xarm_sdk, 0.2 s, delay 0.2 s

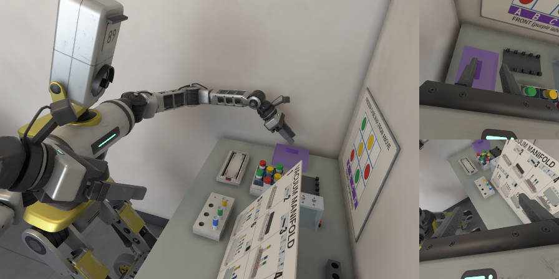R 334 -235 366, 35 72 -60, 92 -38 7, 110. L 610 467 130, 76 -1 -65, -2 -100 0, 44. Base. Camera 592 -522 658, -27 82 -51, 94 33 3
right.set_servo_cartesian([334.0, -234.5, 366.1, 173.1, -52.9, 73.1])
right.set_gripper_position(850)
left.set_servo_cartesian([609.8, 467.5, 129.6, 179.8, -49.6, -0.8])
left.set_gripper_position(343)
base.move(0.0, 0.0, 0.0)

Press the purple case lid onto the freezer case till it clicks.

left.set_servo_cartesian([617.5, 485.2, 125.7, 180.2, -50.9, -0.7])
